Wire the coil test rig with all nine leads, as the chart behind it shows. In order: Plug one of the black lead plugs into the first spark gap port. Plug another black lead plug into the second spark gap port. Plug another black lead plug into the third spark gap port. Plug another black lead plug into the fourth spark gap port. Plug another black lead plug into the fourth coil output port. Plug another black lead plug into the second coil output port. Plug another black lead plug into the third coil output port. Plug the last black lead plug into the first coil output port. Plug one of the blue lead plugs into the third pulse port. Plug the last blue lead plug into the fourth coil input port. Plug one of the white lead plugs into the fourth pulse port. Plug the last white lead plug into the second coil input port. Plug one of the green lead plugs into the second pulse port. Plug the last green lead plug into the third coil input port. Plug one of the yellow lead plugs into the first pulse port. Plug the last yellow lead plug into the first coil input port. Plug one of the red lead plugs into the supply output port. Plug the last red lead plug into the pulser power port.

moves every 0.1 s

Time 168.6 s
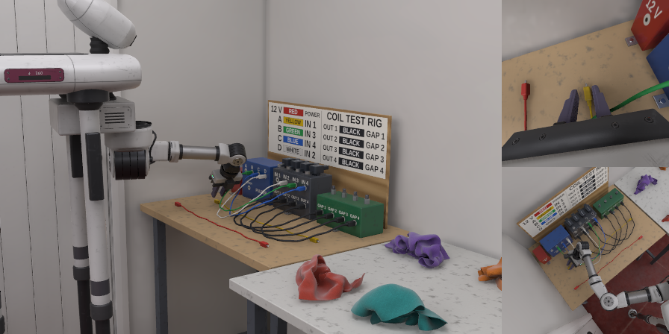C511 R465642861467577555585500552026e401589797

R500522500
R500514500
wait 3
R500500500500500500474
hold
hold
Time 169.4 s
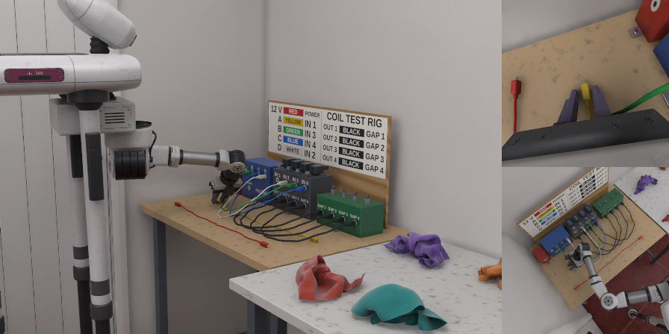C511 R465647861467577555586500552026e402592796

hold
hold
hold
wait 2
R500492500
R499480500
